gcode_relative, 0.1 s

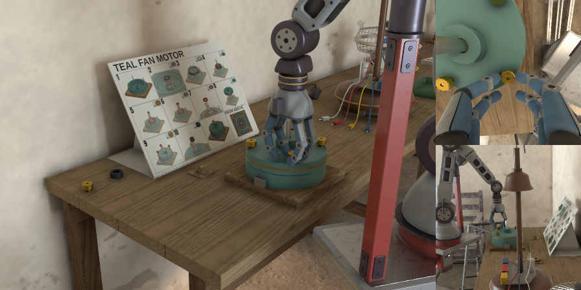R 565 211 108, 1 0 -100, -88 -47 -1, 24, tips 18 -20 146, 18 20 147, -18 21 146, -18 -21 146. Base. Camera -348 608 530, 90 -23 -38, -26 -97 0

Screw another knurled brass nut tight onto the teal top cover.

G91 G1 X0.1 Y0.1 Z-0.5 A0.0 B0.0 C-1.8 S5.8
M100 (thumb) 0.0 3.4 0.0
M100 (index) 0.0 2.4 0.0
M100 (middle) 0.0 -3.2 0.0
M100 (ring) 0.0 3.2 0.0
